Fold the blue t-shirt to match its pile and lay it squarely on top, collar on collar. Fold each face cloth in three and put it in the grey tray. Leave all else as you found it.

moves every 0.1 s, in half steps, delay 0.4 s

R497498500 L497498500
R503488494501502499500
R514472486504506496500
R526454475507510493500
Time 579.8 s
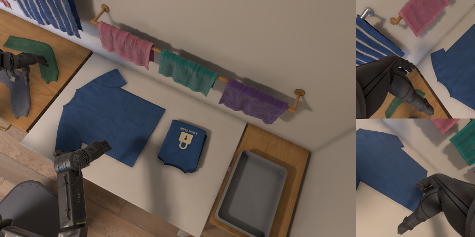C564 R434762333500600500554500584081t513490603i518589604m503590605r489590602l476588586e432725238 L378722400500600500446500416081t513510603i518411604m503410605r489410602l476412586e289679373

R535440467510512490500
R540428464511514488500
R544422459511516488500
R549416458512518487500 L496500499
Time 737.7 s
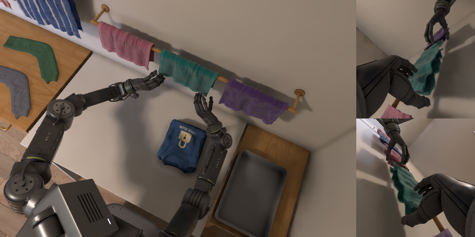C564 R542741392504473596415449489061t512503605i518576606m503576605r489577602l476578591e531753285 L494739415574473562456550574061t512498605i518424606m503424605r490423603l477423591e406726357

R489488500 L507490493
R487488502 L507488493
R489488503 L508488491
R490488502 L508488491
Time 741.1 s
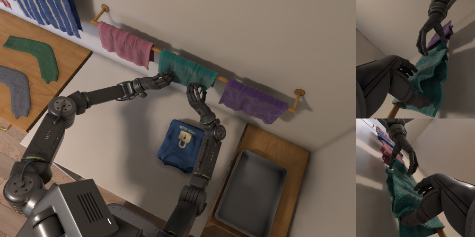C564 R534733397505473596414450490061t512503605i518576606m503576605r489577602l476578591e528752287 L503731411573473562456550574061t512498605i518424606m503424605r490423603l477423591e408723358

Rt500502500i500497500m500496500r500496500l500497500 Lt500496500i500504500m500505500r500504500l499502500
R504500496t500502500i500496500m500495500r500497500l500497500 L496500499r500504500l499500499
Rt500502500i500499500m500499500r500496500l500496500 L496500499i500504500m500505500l499500499
R501500496t501515498i500494500m500498500 L496500499t500496500i500504500m500505500r500505500l499498498
R501500496t500503500i500497500m500495500r500496500l500496500 L496502499i500505500m500505500r500505500l499500498
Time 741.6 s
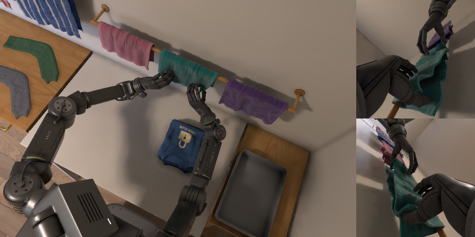C564 R534733397505473596414450490049t513511605i518572606m503574605r489572602l477573592e528752287 L503731412573473562456550574056t513495605i518426606m503426605r490426603l478429593e408723358

R503500497t499500500i500496500r500496500l500496500 L497502500t500496500m500505500r500505500l500499499
R504500496t499499501i500495500m500495500r500495500l500496500 L497500500t500496500i500505500m500505500r500505500l500493499
R504500496i500495500m500495500r500495500l500496500 L497500500t500496500i500505500m500504500
Rt500504500i500494500m500495500r500495500l500496500 L496500499t500496500i500506500m500505500r500505499
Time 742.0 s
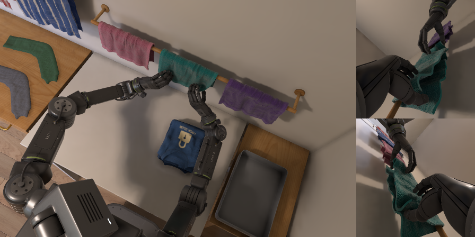C564 R535733397505473596414450490039t513518604i518568606m503570605r489568602l477569592e529752287 L503731412573473562456550574046t513491605i518431606m503432605r490432603l477431593e408723358

R501500496i500495500m500495500r500496500l500496500 L496500499t500496500i500505500
R501500496t500506499i500496499m500499500r500495500l500495500 L496500499t500495500i500506500m500505500r500505500
R503502497t501516496i500491498m500496499r500495500l500495500 L496500499t500495500
Rt503527491i499486496m500493498r500496500l500496500 L496500499t500495500i500505500m500505500r500504500
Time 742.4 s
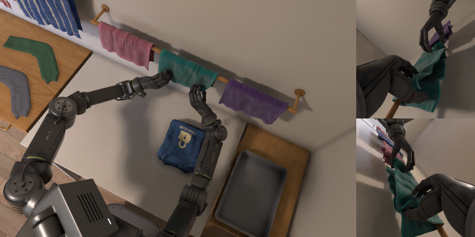C564 R535734397505473596414450490033t512517605i518563606m503563605r490562602l477564592e529752287 L502732413573473562456550574036t513486605i518437606m503438605r490438603l477425591e408723358

R503500497t503528488i499485495m500491497r500497500l500497500 L496500499t500495500r500504500
R501500496t499490503i500504502m500500501l500498500 L496500499t500495500i500505500m500505500r500505500
R503500494i501506502m500499502r500496500l500496500 L497502500t500495500
R503500494m500499502r500495500l500494500 Lt500495500i500505500m500505500r500505500
